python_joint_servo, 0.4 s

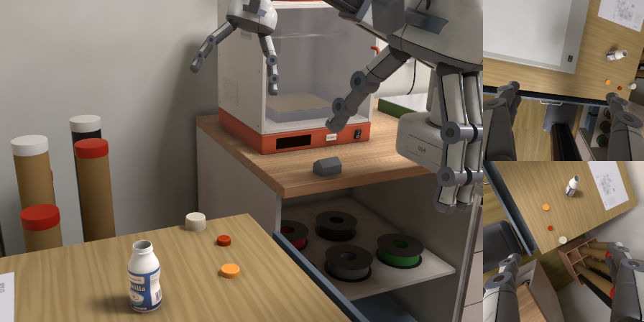R joints 10 118 71 14 -98 13, 568 -199 297, 36 18 -91, 90 -34 28, 126, tips 0 -75 146, 12 74 147, -12 74 147. L joints 20 117 173 12 -107 86, 601 316 323, 21 -14 -97, 17 -97 18, 126, tips 0 75 145, 12 -74 147, -12 -74 147. Torso joints 665. Camera 879 678 475, -33 -88 -35, -94 35 1
right.servo_j([0.171, 2.051, 0.071, 0.247, -1.707, 0.227])
right.gripper.move(0.126)
right.move_thumb(0.000, -0.075, 0.146)
right.move_index(0.012, 0.074, 0.147)
right.move_middle(-0.012, 0.074, 0.147)
left.servo_j([0.347, 2.036, 0.173, 0.215, -1.872, 1.500])
left.gripper.move(0.126)
left.move_thumb(0.000, 0.075, 0.145)
left.move_index(0.012, -0.074, 0.147)
left.move_middle(-0.012, -0.074, 0.147)
torso.move(0.665)

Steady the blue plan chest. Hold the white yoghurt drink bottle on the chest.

right.servo_j([0.157, 2.042, 0.074, 0.239, -1.703, 0.190])
right.gripper.move(0.110)
right.move_thumb(0.000, -0.063, 0.146)
right.move_index(0.012, 0.061, 0.147)
right.move_middle(-0.012, 0.061, 0.147)
left.servo_j([0.345, 2.025, 0.171, 0.236, -1.858, 1.482])
left.gripper.move(0.111)
left.move_thumb(0.000, 0.063, 0.145)
left.move_index(0.012, -0.062, 0.147)
left.move_middle(-0.012, -0.062, 0.147)
